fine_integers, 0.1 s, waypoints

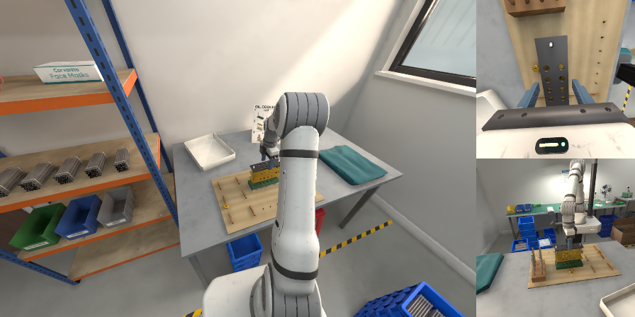R 599 -159 992, 0 0 -100, -99 -13 0, 66. Base. Camera 7 131 1559, 75 -17 -64, -22 -98 0
59942,-15938,99179,23629,-20685,14,6589,0,0,0

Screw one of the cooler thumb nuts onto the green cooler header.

61127,-15772,100472,23605,-20659,-56,6589,68,1,0
